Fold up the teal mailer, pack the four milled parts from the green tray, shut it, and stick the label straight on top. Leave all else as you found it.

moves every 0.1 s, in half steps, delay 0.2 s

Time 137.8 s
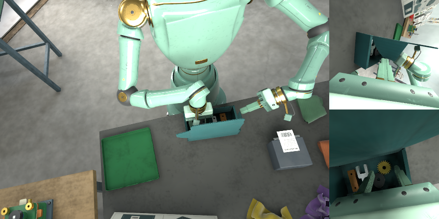C565 R507721325504596472400502492056e435686352 L549704335415549482451413495000e633678405

R433426519539524470500 L423532528497492482500
R419440511539524470500e398468535 L419532517496492480500
R408454505538524472500e397476554 L426532509495492482500
R403468498538526472500e401474565 L455526503496494489500
R407472491539526470497e414472565 L486520501
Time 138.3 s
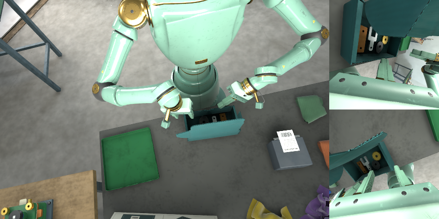C565 R490701330527596500405527518056e414674353 L528712343427563474436423493000e627683401

R439466482546530466500 L502516501
R474458469551534460500 L502516501
R496458459552536458500 L500514500
R508460454552536458496 L500512500
R521466455552536458500 L500520500
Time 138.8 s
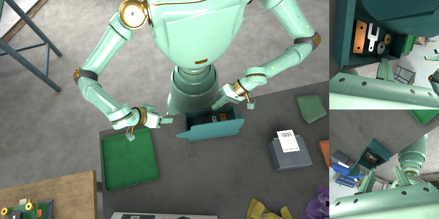C565 R474691325561575525428540557053e396668366 L524718344429565472434425493000e622688400

R530472457552536458500 L500526500
R540478460552536458500e526544504 L499524502
R547484467552536458496e528556514
R550490480547534461500e530568526
R546494490540528469500e537576537
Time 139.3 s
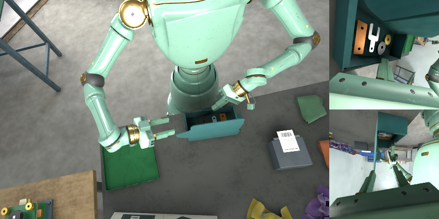C565 R481683314592529526467523592045e401674365 L524719344428564471435424494000e622688401

R532496496528520477500e532558533
R520498499517514486500e522538524
R510500498509506492500
R504502498503502497500
hold
